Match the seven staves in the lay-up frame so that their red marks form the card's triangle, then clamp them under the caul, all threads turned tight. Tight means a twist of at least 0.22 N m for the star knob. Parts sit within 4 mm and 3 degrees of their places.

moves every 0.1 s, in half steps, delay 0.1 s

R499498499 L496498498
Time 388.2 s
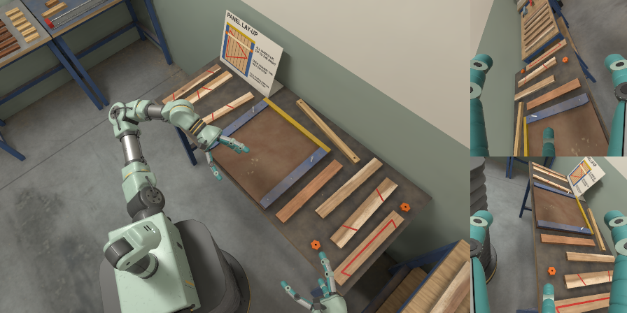C561 R538742278466541585594507534142t500418647i571541647m429541647e520761187 L482729372572547448434521428142t500582647i571459647m429459647e376726420

B502503502
B506510509
B513521518
B519532526
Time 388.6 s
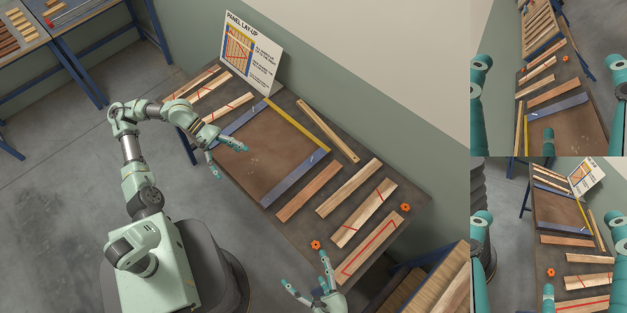C561 R538742281465540585593507535142t500418647i571541647m429541647e521761190 L481729374572547450435522427142t500582647i571459647m429459647e375726421

B525541533
B529549540
B532555545
B534559548
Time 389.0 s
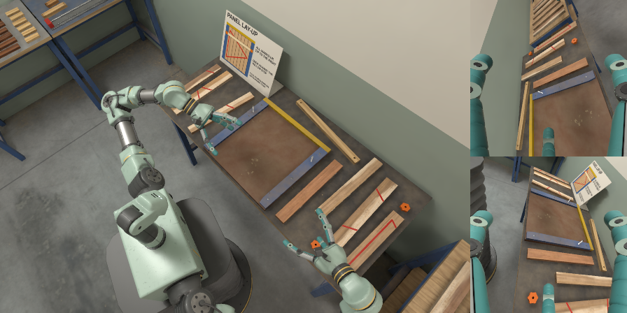C561 R541742315457541580589507545142t500418647i571541647m429541647e532761218 L475730402577547457443521421142t500582647i571459647m429459647e365726435

B534559549
B534558549
B532555546
B529550541
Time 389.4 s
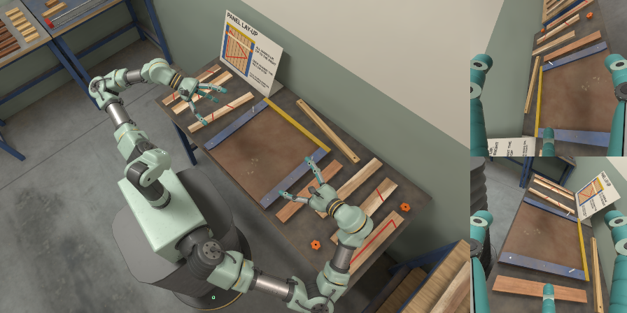C561 R538742360446541574582507557142t500418647i571541647m429541647e543761261 L461729436582547468454521414142t500582647i571459647m429459647e348725453

B525543535
B520534528
B514523520
B508512510
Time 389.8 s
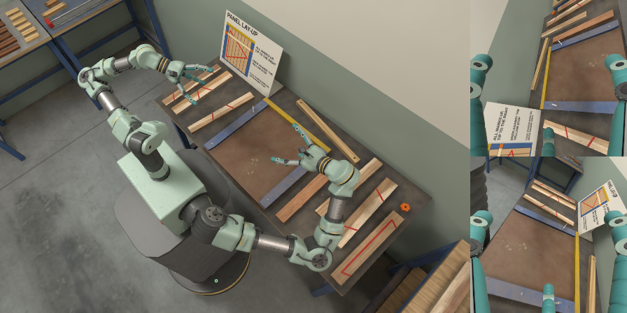C561 R532742390439541568576507564142t500418647i571541647m429541647e547761295 L448730459585547476463521410142t500582647i571459647m429459647e333725466

hold
hold
hold
hold
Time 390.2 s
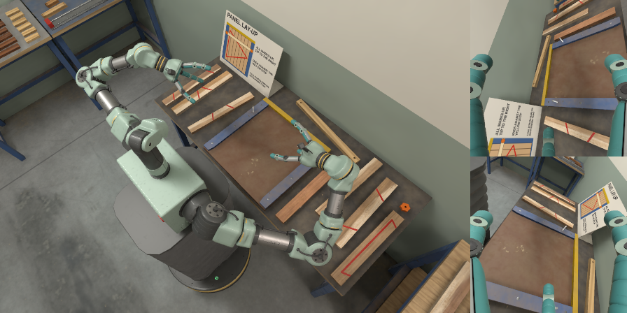C561 R533742391439540568576507565142t500418647i571541647m429541647e548761301 L447729459585547477463521409142t500582647i571459647m429459647e331726468

hold
hold
hold
hold
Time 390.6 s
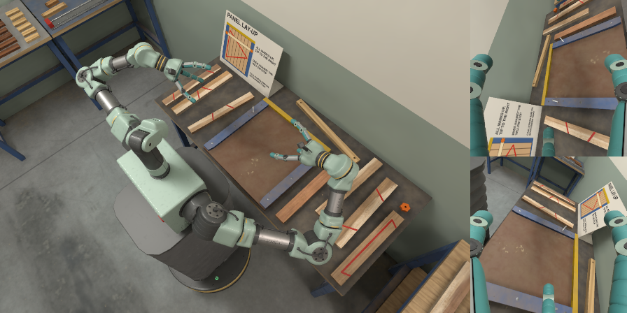C561 R532742393438541568576507565142t500418647i571541647m429541647e548761301 L447730461585547477464521409142t500582647i571459647m429459647e331726468

hold
hold
hold
hold
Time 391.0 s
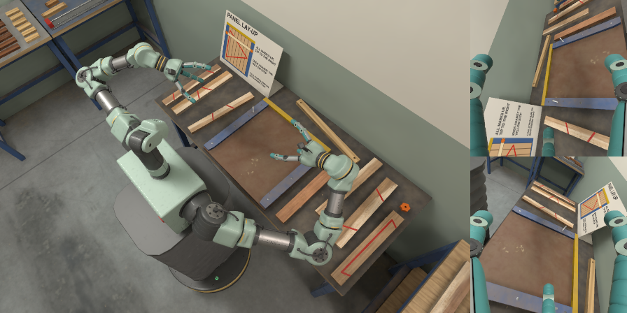C561 R532742392439541568576507565142t500418647i571541647m429541647e548761301 L447729460585547477464521409142t500582647i571459647m429459647e331725468

hold
E489503
E464509
E433516
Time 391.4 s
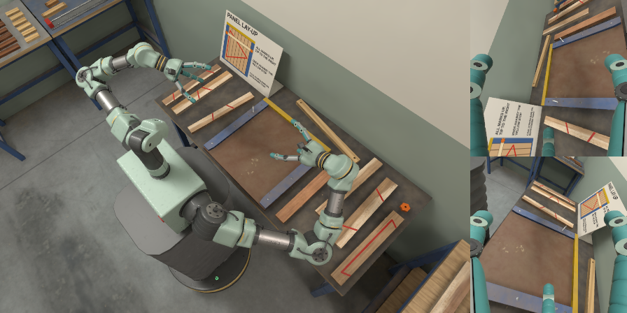C561 R532742393439541568576507565142t500418647i571541647m429541647e548761301 L447729461585547477464521409142t500582647i571459647m429459647e331726468

E410521
E408522
E429517
hold
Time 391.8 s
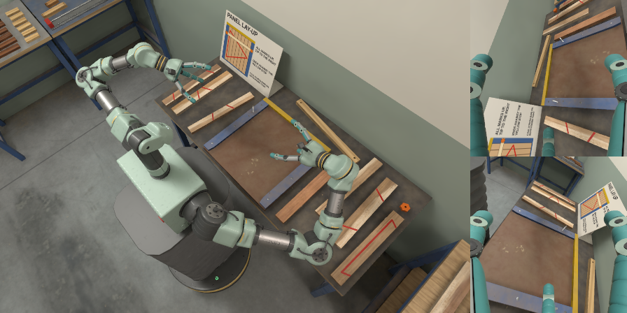C561 R532742393439541568576507565142t500418647i571541647m429541647e548761301 L447729460585547477464521409142t500582647i571459647m429459647e331726468

hold
hold
hold
hold
hold
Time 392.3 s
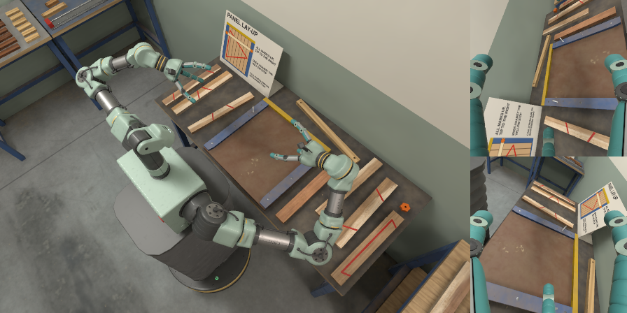C561 R532742393439541568576507565142t500418647i571541647m429541647e548761301 L447729460585547477464521409142t500582647i571459647m429459647e331726468

R498500496500500506500t500501500i499500500m501500500 L500500500494498500500t500499500i499501500m501501500
R497510492499500540500t500509500i492496500m508496500 L523512513463492496500t500491500i492505500m508505500
R499522486500500578500t500512500i490494500m510494500 L550524528427484491500t500488500i490506500m510506500
R509530481498500611500t500511500i491494500m509494500 L567534539396478490500t500489500i490505500m510506500
R526530477493500625500t500508499i491495499m509495499 L570538544381472493500t500492500i490505500m509505500
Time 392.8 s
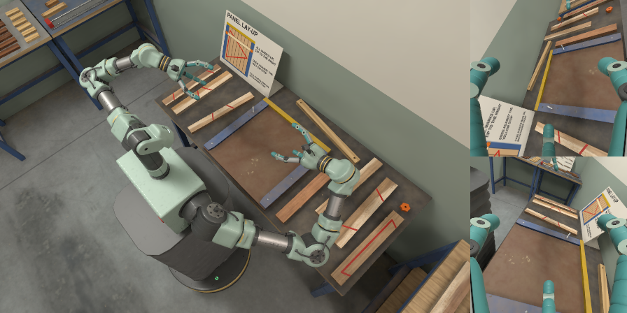C561 R532744391429520568570530565125t500429647i561535647m439535647e544770300 L453732463588536470470495405125t500571647i561465647m439465647e335732472

R543526476488498631500t500506500i491495500m509495500 L562536542377470497500t500494500i490505500m510505500
R557524473483498630500t500505500i491495500m509495500 L550534540377468500500t500495500i490506500m510505500
R568526475478498630500t500506500i490494500m510494500 L539532535377468503500t500495500i491506500m510505500
R579530477475496630500t500507500i490494500m510494500 L532534534377468503500t500493500i490506500m510506500
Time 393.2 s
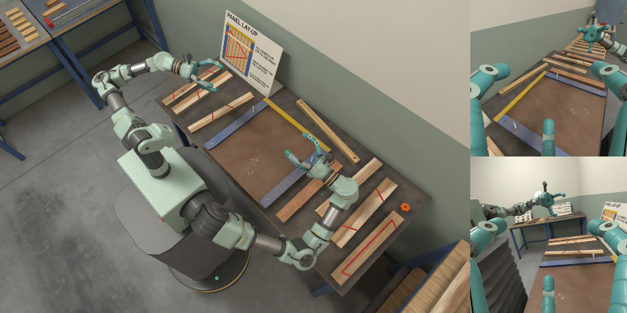C561 R540747388431475568532573560104t500437647i551529647m449529647e535785299 L462737470594514468484435425103t500564647i550471647m450471647e339742475

R585536482470496629500t500508500i490494500m510494500 L523536534377466506500t500492500i490506500m510506500
R588540485467496626500t500508500i490494500m510494500 L518542534377466508500t500491500i490506500m510506500
R586548488463496625500t500508500i490495500m510495500 L509546535379464510500t500492500i496502500m504503500
R579552490462498624500t500508500i496498500m504498500 L502552537379462510500t500492500i496503500m504503500
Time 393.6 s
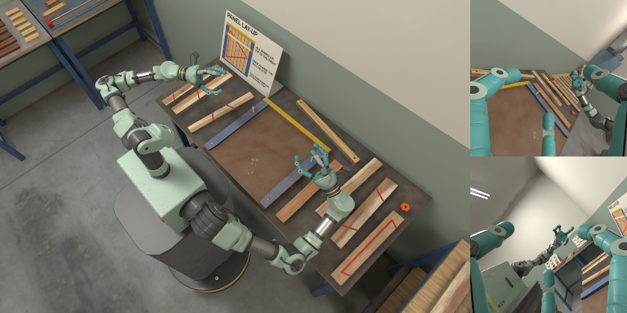C561 R552751386453449572481586548083t500445647i540523647m460523647e529793298 L466742475598501479495404472082t500555647i540477647m460477647e339746474

R569556492457500623500t500508500i496498500m504498500 L495560539379460510500t500492500i497502500m503502500
R559556494457502620500t500507500i499499500m501499500 L490566542380458511500t500499500i499501500m501501500
R552558496456506616500t500508499i487492497m513492497 L484574545382454512500t500491499i486508497m514508497
R545558497457508612500t500503500i499499500m501499500 L479578548385450512500t500497500i499500500m501501500
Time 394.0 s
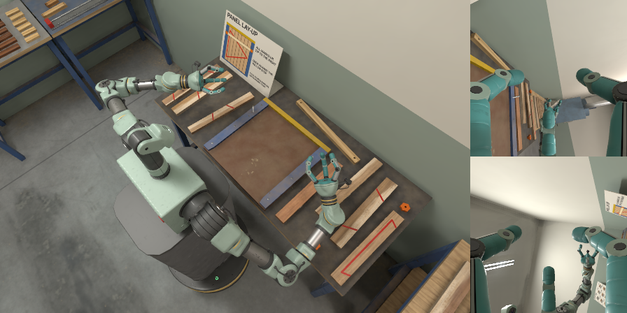C561 R565760385489448585430564530070t500455647i536521647m464521647e522796288 L466751482600499501499407537073t500548647i538479647m463479647e338750472

R543558500456514606500t500506499i493496498m507496498 L470584551385446512500t500495500
R541558502458518602500t500502500i505503501m495503501 L463588553386442511500i505497501m495497501
R546562503459524597500 L455590556389438511500e494522489
R553566504459530594500 L448590558392434510500m499499500
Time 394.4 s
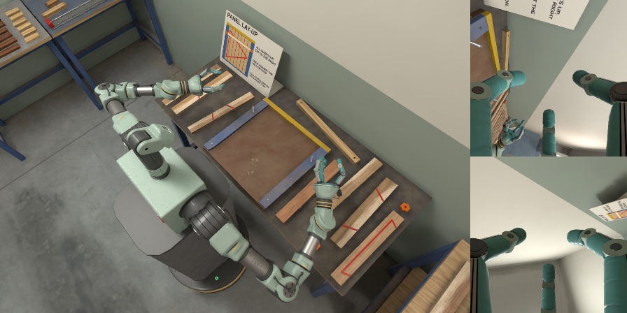C561 R573771386522475594405517526061t500460646i533519646m467519646e521787272 L461767493594517529482452586067t500542647i536479647m464480647e335754470

R563572505457536593500 L442588558394430510500
R574578504456542592500e574390502 L435586557396426512500
R584582500455548589500e577398525 L429582555399422511500
R589586494455552586500e572420548 L425578551401418511500
